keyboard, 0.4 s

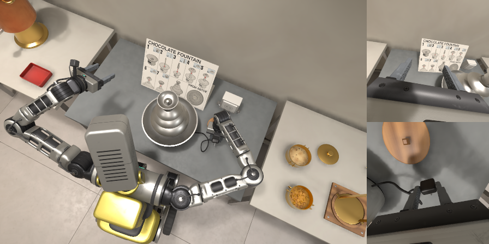R 189 1191 359, 1 98 -18, 95 -6 -30, 40. L -330 843 554, 48 47 74, 84 0 -55, 78. Base. Camera 1263, 1 93 36, 100 -1 0

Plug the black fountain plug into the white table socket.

R> d13 w11 i12 q8 l8 x10
